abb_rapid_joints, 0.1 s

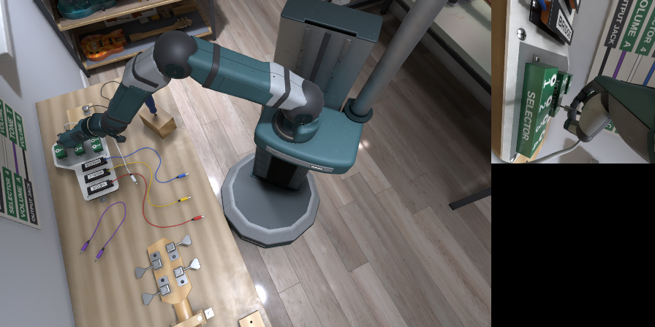R joints 70 57 87 -32 -68, 295 -710 873, -30 -80 -51, 93 -37 4, 0, tips 16 35 106, 19 55 109, 6 45 63. Torso joints 620. Base. Camera 562 6 1712, -41 -12 -90, -35 94 3
MoveAbsJ [69.7,57.3,87.1,-31.8,-68.0], vmax, fine, tool0;
g_MoveTo 0.0;
Set_thumb [16.5,35.3,106.2];
Set_index [18.7,54.9,108.7];
Set_middle [6.3,44.8,62.7];
Set_torso [620.1];
Set_base [0.0,0.0,0.0];

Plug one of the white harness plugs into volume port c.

MoveAbsJ [69.7,57.6,87.1,-32.1,-68.1], vmax, fine, tool0;
g_MoveTo 0.1;
Set_thumb [19.4,46.3,100.7];
Set_index [21.3,43.4,101.3];
Set_middle [6.3,45.3,62.2];
